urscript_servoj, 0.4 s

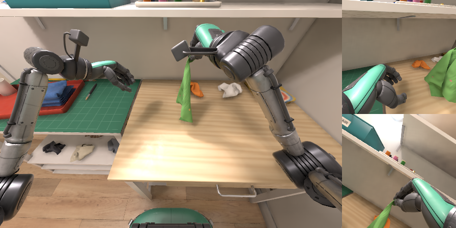R joints 57 27 -34 131 7 -83 45, 558 -69 316, 66 16 -74, 74 4 67, 0, tips 15 44 124, 22 51 126, 5 49 125, -13 47 122, -28 49 109. L joints 41 38 -8 116 60 -79 43, 551 159 213, 6 -60 -80, -100 1 -9, 36, tips 15 -22 124, 21 -73 125, 4 -74 125, -12 -74 122, -27 -76 109. Torso joints 191. Base. Head 0 36. Camera 169 1 456, 68 0 -73, 0 -100 0
servoj([0.9925, 0.4705, -0.5860, 2.2815, 0.1256, -1.4471, 0.7939]) # right
rq_move(255) # right
set_thumb([0.015, 0.044, 0.124]) # right
set_index([0.022, 0.051, 0.126]) # right
set_middle([0.005, 0.049, 0.125]) # right
set_ring([-0.013, 0.047, 0.122]) # right
set_little([-0.028, 0.049, 0.109]) # right
servoj([0.7237, 0.6682, -0.1468, 2.0311, 1.0518, -1.3721, 0.7501]) # left
rq_move(158) # left
set_thumb([0.015, -0.022, 0.124]) # left
set_index([0.021, -0.073, 0.125]) # left
set_middle([0.004, -0.074, 0.125]) # left
set_ring([-0.012, -0.074, 0.122]) # left
set_little([-0.027, -0.076, 0.109]) # left
set_torso([0.191])
set_base([0.000, 0.000, 0.0000])
set_head([0.0009, 0.6280])

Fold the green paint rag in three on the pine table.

servoj([1.0722, 0.4805, -0.5888, 2.2567, 0.1810, -1.4081, 0.6924]) # right
set_thumb([0.019, 0.075, 0.108]) # right
set_index([0.019, 0.034, 0.118]) # right
set_middle([0.005, 0.039, 0.120]) # right
set_ring([-0.013, 0.048, 0.122]) # right
set_little([-0.028, 0.050, 0.109]) # right
servoj([0.6406, 0.6483, -0.0645, 1.9497, 1.2120, -1.3483, 0.6753]) # left
rq_move(155) # left
set_thumb([0.015, -0.020, 0.124]) # left
set_middle([0.004, -0.073, 0.125]) # left
set_little([-0.027, -0.075, 0.109]) # left
set_base([0.000, 0.000, 0.0001])
